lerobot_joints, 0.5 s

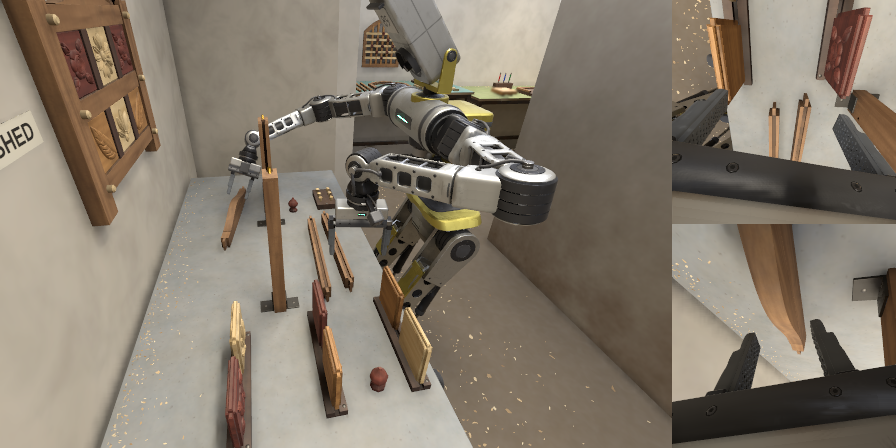R joints 73 43 -92 58 116 -46 -88, 611 -263 110, 35 46 -82, -94 12 -33, 54. L joints 113 80 -116 133 90 -85 -49, 310 301 223, 0 0 -100, 98 -18 0, 110. Torso joints 387. Base. Camera 509 930 695, -19 -83 -53, -98 21 3
{"right_j1.pos": 73.1, "right_j2.pos": 43.2, "right_j3.pos": -92.3, "right_j4.pos": 57.8, "right_j5.pos": 115.6, "right_j6.pos": -46.4, "right_j7.pos": -87.8, "right_grip.pos": 49, "left_j1.pos": 112.8, "left_j2.pos": 80.5, "left_j3.pos": -116.3, "left_j4.pos": 132.8, "left_j5.pos": 90.1, "left_j6.pos": -84.6, "left_j7.pos": -48.6, "left_grip.pos": 100, "t1.pos": 386.6, "forward.pos": 0.0, "left.pos": 0.0, "turn_left.pos": 0.0}

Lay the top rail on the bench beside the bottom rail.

{"right_j1.pos": 65.3, "right_j2.pos": 30.5, "right_j3.pos": -85.9, "right_j4.pos": 34.9, "right_j5.pos": 119.6, "right_j6.pos": -48.1, "right_j7.pos": -101.9, "right_grip.pos": 49, "left_j1.pos": 112.9, "left_j2.pos": 80.5, "left_j3.pos": -116.2, "left_j4.pos": 132.8, "left_j5.pos": 90.1, "left_j6.pos": -84.6, "left_j7.pos": -48.6, "left_grip.pos": 100, "t1.pos": 386.6, "forward.pos": -0.1, "left.pos": 0.0, "turn_left.pos": 0.0}
